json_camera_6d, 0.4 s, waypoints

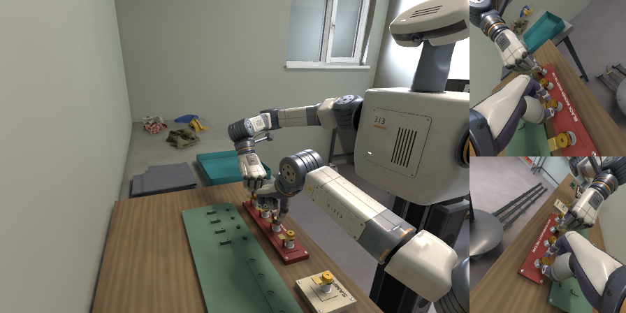R 72 127 802, 0 94 35, 35 32 -88, 5, tips 13 33 124, 17 60 125, 7 45 62, -10 43 56, -22 42 51. L 116 172 677, -1 94 34, 35 33 -88, 4, tips 15 -34 124, 17 -61 125, 7 -45 63, -10 -43 56, -22 -42 51. Base. Camera 457, 0 -94 -35
{"right": {"position": [0.072, 0.127, 0.802], "rotation": [0.935, -0.118, 0.333, 0.354, 0.325, -0.877], "gripper": 0.005, "thumb": [0.013, 0.033, 0.124], "index": [0.017, 0.060, 0.125], "middle": [0.007, 0.045, 0.062], "ring": [-0.010, 0.043, 0.056], "little": [-0.022, 0.042, 0.051]}, "left": {"position": [0.116, 0.172, 0.677], "rotation": [0.935, -0.110, 0.337, 0.354, 0.327, -0.876], "gripper": 0.004, "thumb": [0.015, -0.034, 0.124], "index": [0.017, -0.061, 0.125], "middle": [0.007, -0.045, 0.063], "ring": [-0.010, -0.043, 0.056], "little": [-0.022, -0.042, 0.051]}, "base": [0.000, 0.000, 0.000]}

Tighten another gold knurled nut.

{"right": {"position": [0.072, 0.127, 0.802], "rotation": [0.899, -0.148, 0.413, 0.439, 0.311, -0.843], "gripper": 0.009, "thumb": [0.013, 0.029, 0.124], "index": [0.016, 0.064, 0.125], "middle": [0.007, 0.045, 0.062], "ring": [-0.010, 0.043, 0.055], "little": [-0.021, 0.042, 0.051]}, "left": {"position": [0.118, 0.172, 0.677], "rotation": [0.899, -0.145, 0.414, 0.438, 0.315, -0.842], "gripper": 0.008, "thumb": [0.015, -0.031, 0.124], "index": [0.017, -0.066, 0.125], "middle": [0.007, -0.045, 0.063], "ring": [-0.011, -0.043, 0.056], "little": [-0.021, -0.041, 0.051]}, "base": [0.000, 0.000, 0.000]}
